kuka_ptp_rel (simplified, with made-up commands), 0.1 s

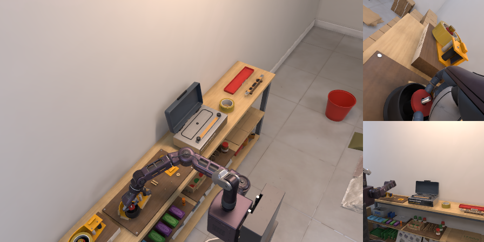R joints 101 1 -104 68 113 -47 -14, 527 171 839, -1 -3 -100, 27 96 -3, 21, tips 14 16 91, 14 61 91, 6 38 53, -9 35 48, -18 35 43. Torso joints 490. Base. Camera -229 707 2390, 41 -56 -72, -82 -57 -3

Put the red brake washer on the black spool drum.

PTP_REL {A1 -0.08, A2 0.03, A3 0.16, A4 0.02, A5 -0.19, A6 -0.10, A7 0.08}
GRIP(5.6)
